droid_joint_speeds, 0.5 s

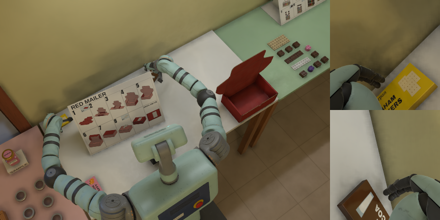R joints 67 47 -38 56 76 -62 -2, 727 -326 811, 13 -24 -96, 87 49 -1, 73, tips 12 -4 104, 18 82 105, 3 82 105. L joints 80 47 -67 57 77 -58 54, 732 264 809, 0 -1 -100, -100 -6 0, 81, tips 13 11 103, 18 -89 104, 3 -89 105. Torso joints 173. Base. Camera -267 228 2404, 41 -26 -87, -55 -83 -1

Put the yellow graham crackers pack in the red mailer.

[-0.02, -0.05, -0.01, -0.07, -0.03, 0.08, -0.06, 0.09, 0.000, 0.000, 0.000, 0.000, 0.000, 0.000, 0.000, 0.000, 0.000, -0.04, -0.04, 0.00, -0.06, -0.04, 0.07, -0.03, 0.00, 0.000, 0.000, 0.000, 0.000, 0.000, 0.000, 0.000, 0.000, 0.000, 0.000, 0.000, 0.000, 0.000]
